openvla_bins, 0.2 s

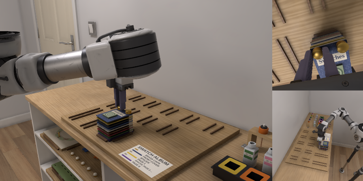R -58 53 909, 2 95 32, 58 25 -78, 21. Base. Camera 448, -2 -95 -32

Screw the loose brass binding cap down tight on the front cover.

128 128 128 130 215 157 0 128 128 128
